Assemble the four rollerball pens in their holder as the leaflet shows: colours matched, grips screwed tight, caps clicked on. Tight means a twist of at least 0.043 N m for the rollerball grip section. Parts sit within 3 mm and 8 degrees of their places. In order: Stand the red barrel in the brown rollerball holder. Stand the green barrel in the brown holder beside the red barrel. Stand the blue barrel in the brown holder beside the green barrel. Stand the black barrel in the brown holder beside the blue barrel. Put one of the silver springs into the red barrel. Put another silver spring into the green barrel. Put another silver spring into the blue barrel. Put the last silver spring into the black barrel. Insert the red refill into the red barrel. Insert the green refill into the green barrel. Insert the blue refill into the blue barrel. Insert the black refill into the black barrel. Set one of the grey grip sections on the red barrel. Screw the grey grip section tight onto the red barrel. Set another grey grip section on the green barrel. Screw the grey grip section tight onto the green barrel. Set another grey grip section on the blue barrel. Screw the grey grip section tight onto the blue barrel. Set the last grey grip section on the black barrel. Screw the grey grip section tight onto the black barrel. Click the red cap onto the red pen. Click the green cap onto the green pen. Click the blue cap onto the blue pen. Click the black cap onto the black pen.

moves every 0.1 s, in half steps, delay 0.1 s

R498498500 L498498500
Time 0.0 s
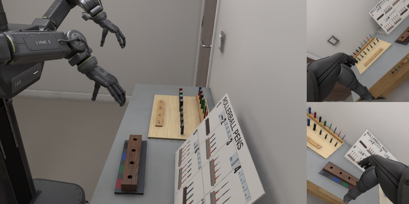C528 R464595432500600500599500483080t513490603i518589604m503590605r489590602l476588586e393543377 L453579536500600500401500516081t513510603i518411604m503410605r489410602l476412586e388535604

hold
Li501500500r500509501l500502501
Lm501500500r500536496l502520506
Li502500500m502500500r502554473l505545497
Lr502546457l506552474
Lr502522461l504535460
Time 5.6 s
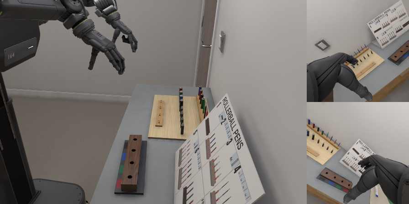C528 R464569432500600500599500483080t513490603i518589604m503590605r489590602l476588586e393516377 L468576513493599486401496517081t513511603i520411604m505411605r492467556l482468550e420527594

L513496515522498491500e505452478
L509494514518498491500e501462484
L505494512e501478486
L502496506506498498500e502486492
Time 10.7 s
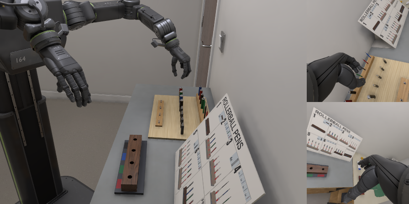C528 R451569386500600500581500442080t513490603i518589604m503590605r489590602l476588586e363516367 L531601502499600500418499557022t513478604i520443605m505443605r492467555l482468550e469544576

L569550591
L571550590
L571550590
L571550588
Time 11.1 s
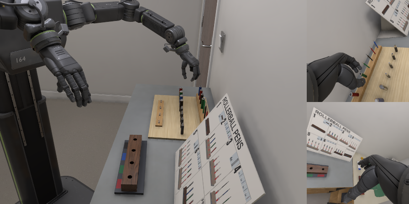C528 R451569386500600500581500442080t513490603i518589604m503590605r489590602l476588586e363516367 L544611519499600500418499557024t513479604i520442605m505442605r492467555l482468550e469545576

L569548587
L566546583
L560544573
L545544556
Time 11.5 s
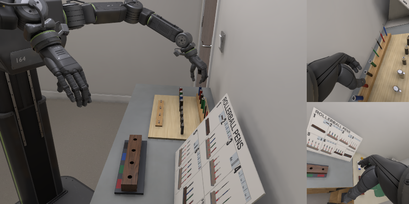C528 R451569386500600500581500442080t513490603i518589604m503590605r489590602l476588586e363516367 L557620534499600500418499557024t513479604i520442605m505442605r492467555l482468550e474547571

L530544538500498498500
L515538521
L506526508
L500514500
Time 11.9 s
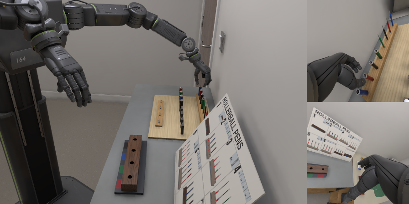C528 R451569386500600500581500442080t513490603i518589604m503590605r489590602l476588586e363516367 L561627539499600500417500556024t513479604i520442605m505442605r492467555l482468550e477551567

L498506498
hold
hold
hold
hold
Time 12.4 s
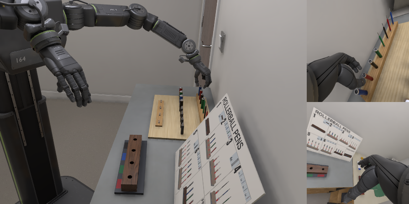C528 R451569386500600500581500442080t513490603i518589604m503590605r489590602l476588586e363516367 L561628539500600500417500556024t513479604i520442605m505442605r492467555l482468550e478551566

hold
L496496498
L496496496
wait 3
L498508498
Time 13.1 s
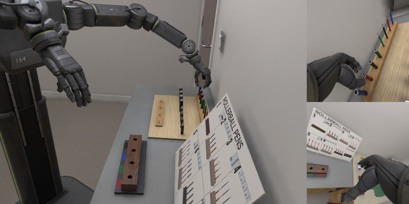C528 R451569386500600500581500442080t513490603i518589604m503590605r489590602l476588586e363516367 L561628538500600500417500556024t513479604i520442605m505442605r492467555l482468550e477551566

L498522498
L498536498
L498542498
L498538500
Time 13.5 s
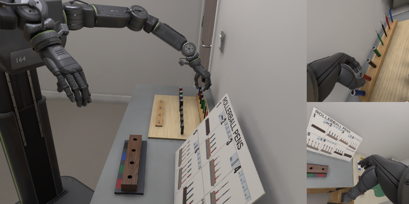C528 R451569386500600500581500442080t513490603i518589604m503590605r489590602l476588586e363516367 L561633538499600500417500556024t513479604i520442605m505442605r492467555l482468550e479554564

L498528500
L498514500
L496504498500500498500
hold
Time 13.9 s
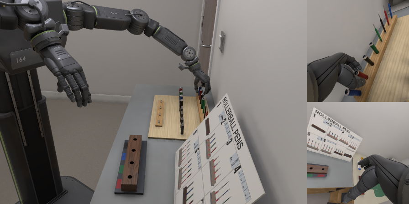C528 R451569386500600500581500442080t513490603i518589604m503590605r489590602l476588586e363516367 L562637538500600500417500556024t513479604i520442605m505442605r492467555l482468550e479557562

L496498500t500498500i500502500m500502500
Lt500496500i500504500m500504500
Li500504500
Lt500496500i500504500m500504500
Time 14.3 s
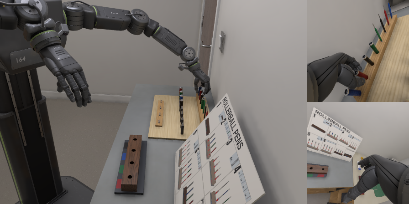C528 R451569386500600500581500442080t513490603i518589604m503590605r489590602l476588586e363516367 L561637538500600500417500556018t513476604i520445605m505446605r492467555l482468550e479557562

Lt500497500i500504500m500504500
Lt500497500i500504500m500504500
Lt500497500i500504500m500504500
Lt500497500i500505500m500504500
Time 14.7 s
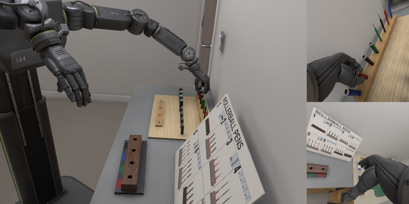C528 R451569386500600500581500442080t513490603i518589604m503590605r489590602l476588586e363516367 L561637538500600500417500556011t513473604i520450605m505450605r492467555l482468550e479557562

Lt500498500i500505500m500502500
Lt500501500i500505500m500499500
Lt500497499i500501499m500502499
Lt500492498i499502499m500504499r500499499l500499499
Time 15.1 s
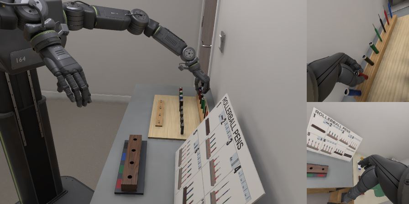C528 R451569386500600500581500442080t513490603i518589604m503590605r489590602l476588586e363516367 L561637538500600500417500556009t513473604i520453605m505451605r492467555l482468550e479557562

Lt501490498m500504499r500500497l500500498
Lt501493498m500503499
Li499503499m500504498r500500498l500500498
Lt500494498r500500498l501500498
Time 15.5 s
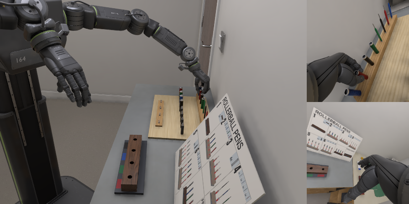C528 R451569386500600500581500442080t513490603i518589604m503590605r489590602l476588586e363516367 L561637538500600500417500556007t513471604i520452606m505451606r492466552l482467548e479557562

Lr500500498
Lt500493498r500500498l501499498
L496494498r500500498l500500498
L498484498
L498470500t500492498i500504498r500499498l500500498
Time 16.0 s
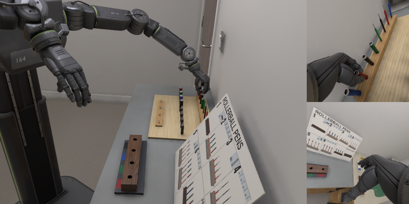C528 R451569386500600500581500442080t513490603i518589604m503590605r489590602l476588586e363516367 L561637538500600500417500556007t513472604i520452605m506451605r492466550l483467545e479556563

L496452498
L494438496m499504498l500499499
L489422485500502500500i499503499m499505498r500499499
L483414475t501492497
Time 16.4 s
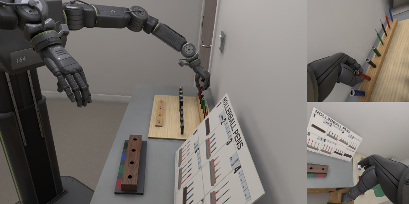C528 R451569386500600500581500442080t513490603i518589604m503590605r489590602l476588586e363516367 L561629538500600500417500556006t513471604i520453605m505451605r492466548l482466544e477551567

L472420455t501491497l500499499
L463436438500502500500t501490497i499504499m500506498r499499499
L452462416
L443484403500504502500t501491497i499505498
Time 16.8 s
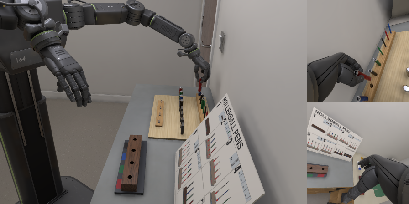C528 R451569386500600500581500442080t513490603i518589604m503590605r489590602l476588586e363516367 L557616530501600500418500557006t513471604i520452605m505451605r492464547l482465543e474547572

L436496391
L436500389
L434502387500502500500e517492477
L434504387e522492469
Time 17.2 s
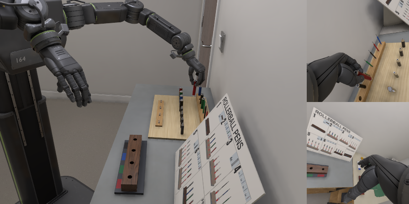C528 R451569386500600500581500442080t513490603i518589604m503590605r489590602l476588586e363516367 L545616509500600501419500558006t513471604i520453605m505452606r491464547l482465543e475546570

L434504387498504500500e528490460
L434504387e532492454
L434502387498504500500
L434504389
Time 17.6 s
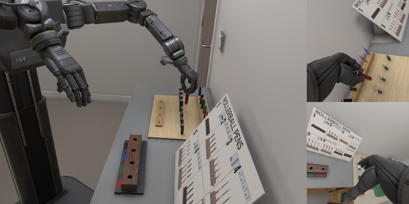C528 R451569386500600500581500442080t513490603i518589604m503590605r489590602l476588586e363516367 L535617491500600500420500560006t513471604i520453605m505452606r491464547l482465543e480544563

L434504389500502500500
L436504389500502500500e536498424
L436504389498504500500
L436504389
